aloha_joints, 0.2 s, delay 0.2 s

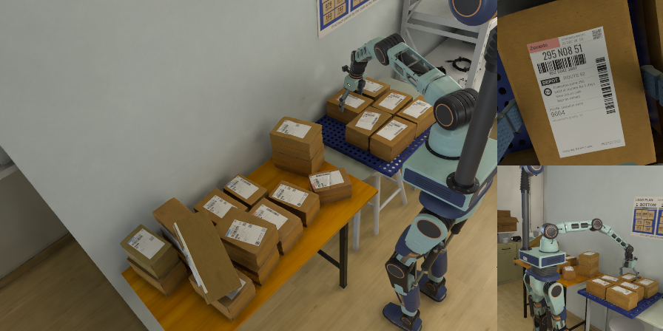R joints 22 78 -15 52 26 44 -42, 656 -313 809, 18 -1 -98, 0 -100 1, 138. Torso joints 453. Base. Camera -333 1048 2027, 60 -41 -68, -67 -72 -16
[0.381, 1.358, -0.256, 0.899, 0.455, 0.768, -0.727, 1.00, 0.453, 0.000, 0.000, 0.000]

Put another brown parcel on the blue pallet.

[0.324, 1.309, -0.298, 0.984, 0.431, 0.702, -0.693, 1.00, 0.453, 0.000, 0.000, 0.000]
